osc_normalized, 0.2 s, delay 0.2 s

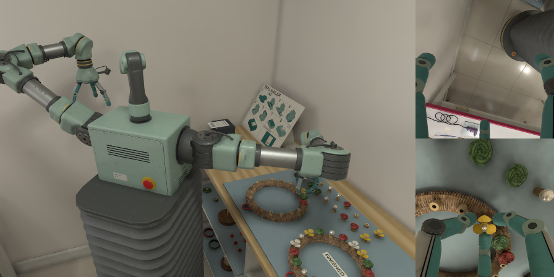R 361 -525 877, 0 0 -100, -79 -61 0, 27, tips 0 -22 147, 19 11 146, -18 10 146. L 264 398 1198, 0 0 -100, 0 -100 0, 142, tips 0 82 147, 71 -41 147, -71 -41 147. Base. Camera -695 -488 1657, 83 30 -48, 34 -94 -1

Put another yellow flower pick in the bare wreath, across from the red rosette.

[-0.027, -0.054, 0.080, 0.000, 0.000, 0.000, 0.60, 0.000, 0.000, 0.000, 0.000, 0.000, 0.000, 0.000, 0.000, 0.000, 0.000, 0.000, 0.000, 0.000, 0.000, 0.000, -1.00, 0.000, 0.000, 0.000, 0.000, 0.000, 0.000, 0.000, 0.000, 0.000, 0.000, 0.000, 0.000]
